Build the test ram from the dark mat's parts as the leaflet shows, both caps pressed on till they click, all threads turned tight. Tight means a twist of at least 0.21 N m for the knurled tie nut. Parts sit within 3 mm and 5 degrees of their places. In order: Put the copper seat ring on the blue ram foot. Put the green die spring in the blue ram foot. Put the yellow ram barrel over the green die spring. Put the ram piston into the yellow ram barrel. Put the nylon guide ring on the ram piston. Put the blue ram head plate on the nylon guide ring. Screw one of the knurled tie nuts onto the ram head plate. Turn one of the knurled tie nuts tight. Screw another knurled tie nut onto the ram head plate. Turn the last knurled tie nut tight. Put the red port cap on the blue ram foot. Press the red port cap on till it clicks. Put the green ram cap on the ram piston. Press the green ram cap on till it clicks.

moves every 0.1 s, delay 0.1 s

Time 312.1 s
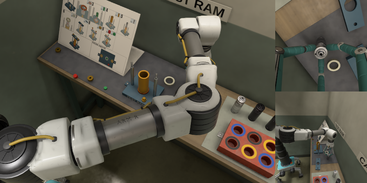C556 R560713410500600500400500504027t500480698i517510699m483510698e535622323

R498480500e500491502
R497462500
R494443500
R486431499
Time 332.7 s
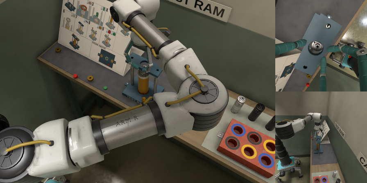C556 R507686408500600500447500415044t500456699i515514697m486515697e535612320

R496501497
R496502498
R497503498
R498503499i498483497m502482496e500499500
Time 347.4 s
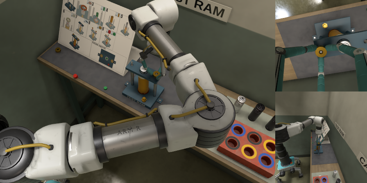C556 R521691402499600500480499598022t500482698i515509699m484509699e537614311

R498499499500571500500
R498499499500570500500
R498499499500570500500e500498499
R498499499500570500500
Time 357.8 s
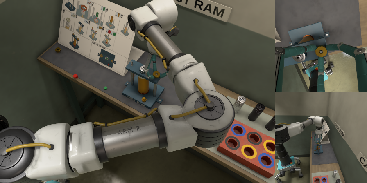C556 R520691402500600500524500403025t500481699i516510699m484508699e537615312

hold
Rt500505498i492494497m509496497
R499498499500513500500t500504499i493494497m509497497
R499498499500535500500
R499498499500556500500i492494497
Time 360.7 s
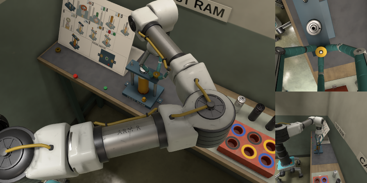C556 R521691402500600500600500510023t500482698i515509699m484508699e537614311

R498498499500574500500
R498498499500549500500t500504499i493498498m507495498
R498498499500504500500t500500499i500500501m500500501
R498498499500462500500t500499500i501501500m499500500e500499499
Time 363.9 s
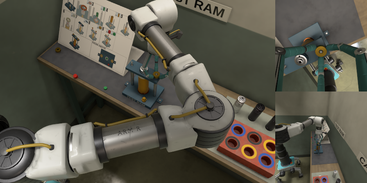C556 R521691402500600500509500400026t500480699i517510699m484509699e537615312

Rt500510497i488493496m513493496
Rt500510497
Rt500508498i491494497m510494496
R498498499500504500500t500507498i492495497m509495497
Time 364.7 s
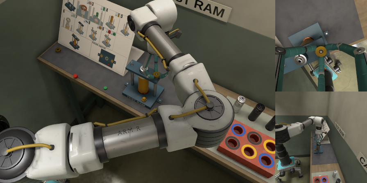C556 R520691402500600499495499400023t500482699i516508699m486509699e537615312

R499498499500573500500
R499498499500573500500
R499498499500573500500t500508498i490495497m509493497e500499500
R499498499500573500500
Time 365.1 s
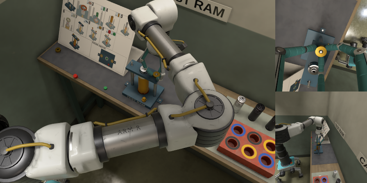C556 R520691402500600499424499436023t500482699i516509699m485509699e537615312

R499498499500573499500m510493496
R498498499500573499500e500499499
R498498499500573499500t500507498i491496497m509493496
R498498499500574500500t500506498i492496497m508494497
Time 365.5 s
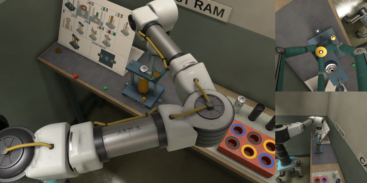C556 R521691402500600499401500513023t500482699i515509699m485509699e537615312

R498498498500574500500e500498499
R499498498500573500500
R498498498500573500500t500507498i491496497m509493496
R498498499500573500500t500508498i490495497m511492496
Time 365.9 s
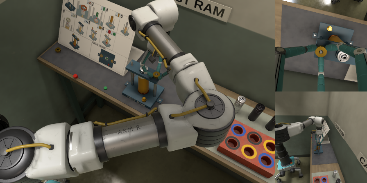C556 R521691402499600500443500582023t500482699i515509699m485509699e537614312

R498498499500573500500e500499499
R498498499500573500500i490494497
R498497499500573500500t500507498m510493496
R498498499500573500500i491494497
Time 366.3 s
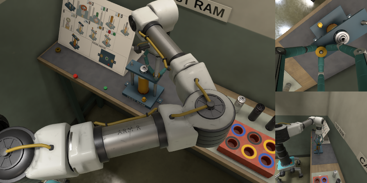C556 R521692402499600500523500597023t500482699i515510699m485509699e537614312

R498498499500573500500t500506499i492495497m509493497e500498499
R498498499500573500500t500505499m508494497
R498497499500573500500i492496497
R498498499500574500500t500504499i493496498m507494498
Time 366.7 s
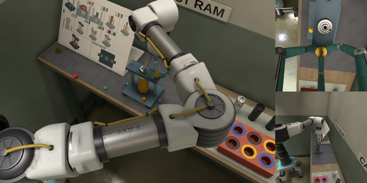C556 R521692402499600500587500549023t500482699i515509699m485509699e537613312

R498498499500574500500i494497498m506495498
R498498499500573499500t500503499m505495498e500499499
R498498499500573499500i495498498m504495498
R498498499500565499500t500502500i497499499m503497499
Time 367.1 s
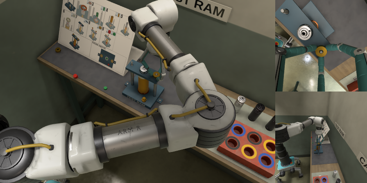C556 R521692402500600500595500468023t500482699i516509699m485509699e537614311

R498498500500527500500t500501500i499500500m501499500
R498498499500482500500t500500499i500501500m500501500e500499499
R498498499500447500500t500499500i501501500m499501500
R499498499500432500500t500498500i502501500m498501500
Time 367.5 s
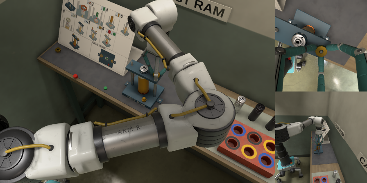C556 R521691402500600500585500447026t500481699i517511699m484509700e537614312

R499498499500428500500t500497500i502500500m498501500
R499499499500427500500m498501500e500500499
R499498500500427500500m498501500
R499498499500427500500i501500500
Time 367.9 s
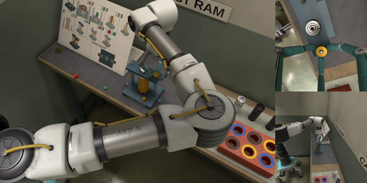C556 R521691402500600500597500525031t500478699i519511699m482511700e537614312

R499498499500427500500
R499499499500427500500
R499499499500427500500e500500501
R498499500500427500500
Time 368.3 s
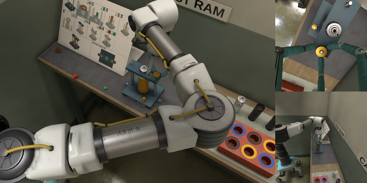C556 R521691402499600500547500588032t500478699i520511699m481511700e537614311

R498499500500427500500
R498499499500427500500
R499499499500427500500e500501500
R499498499500427500500
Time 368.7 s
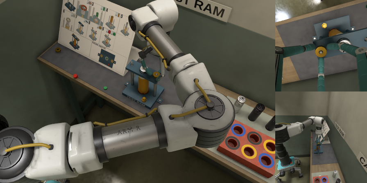C556 R520691402499600500466500594032t500478699i520511699m481511700e537614312

R499498499500427500500
R498498499500427500500
R498499499500427500500e500501500
R498499500500427500500
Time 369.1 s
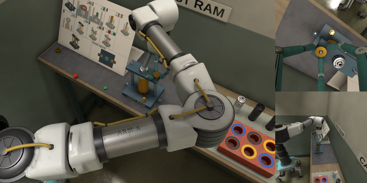C556 R521691402499600499408499539032t500478699i520511699m481511700e537615312

R498499500500427500500
R498498500500427500500
R499498499501427500500e500500499
R499498499501427500500
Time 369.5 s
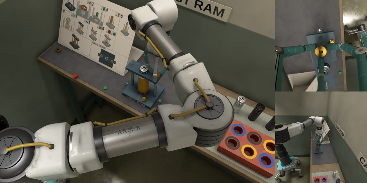C556 R521691402500600499409499458032t500478699i520511699m481511700e537615312

R498498499501427500500
R498499499500427500500t500502500i498499500m503498500
R498499499500427500500t500504500i496498500m505497500e500500500
R499499499500431500500i496498500
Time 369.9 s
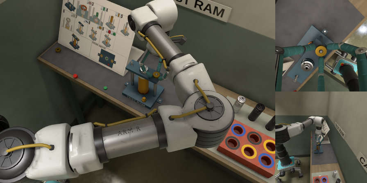C556 R520691402500600499470500405030t500479699i519511699m482510700e537615312

R499498499501450500500t500504500i496498500m503498500
R498499499500472500500t500505499i493495498m509496497
R499499499t500516494i479486491m524488490
Rt500526489i467479483m535481482
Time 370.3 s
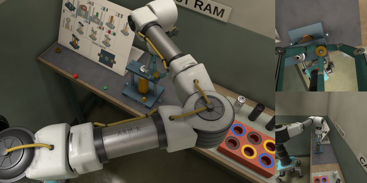C556 R521691402500600500524500403024t500481699i516510700m485508700e537615312

Rt500524491i471481485m531484485
Rt500522492m530484486
R499498499501513500500t500523492i470480485m531483485
R499498499501535499500t500523491m532482485
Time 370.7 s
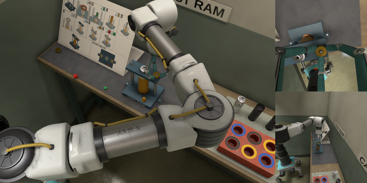C556 R521692402500600499524499403021t500483698i515509699m486508699e537615312

R499498499500556499500
R499498499500568500500e500499500
R499498500500572500500
R499498499500574500500t500524491i468481484m532482484
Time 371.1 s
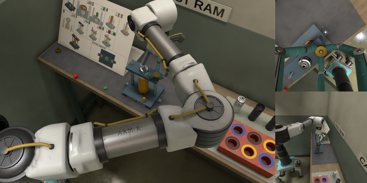C556 R520692402500600499465500406021t500483698i515509699m486508699e537616312

R499498499500574500500e500500500
R499498499500574500500m533481484
R499498499500573500500i468480484e500498499
R499498498500573500500
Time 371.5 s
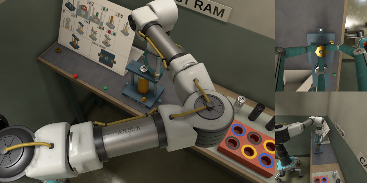C556 R521692402499600500407499463021t500483698i515509699m486508699e537615312

R499498498499574500500
R498498498499574500500e500499499
R498498498499568500500
R498498498500556499500
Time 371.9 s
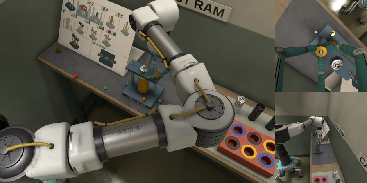C556 R521692403499600500410499544021t500483698i515509699m486508699e537615312

R498498498500545499500
R498498498500539500500
R498498498500537500500e500498499
R498498498500536500500
